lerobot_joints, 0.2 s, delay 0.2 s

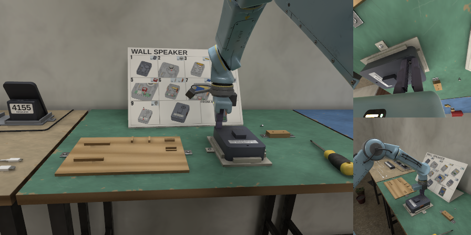R joints -2 47 -19 83 1 62 77, 646 -92 860, 0 0 -100, 91 -42 0, 8. Torso joints 458. Base. Camera 79 264 1091, 89 -34 -31, -35 -94 3
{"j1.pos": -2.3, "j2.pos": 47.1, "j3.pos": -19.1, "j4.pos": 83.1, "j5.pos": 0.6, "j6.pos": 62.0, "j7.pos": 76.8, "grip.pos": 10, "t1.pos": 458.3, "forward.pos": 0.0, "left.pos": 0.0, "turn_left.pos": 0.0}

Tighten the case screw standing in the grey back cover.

{"j1.pos": -10.0, "j2.pos": 49.8, "j3.pos": -33.4, "j4.pos": 83.7, "j5.pos": 12.4, "j6.pos": 65.6, "j7.pos": 115.6, "grip.pos": 0, "t1.pos": 458.4, "forward.pos": -0.2, "left.pos": 0.1, "turn_left.pos": 0.0}
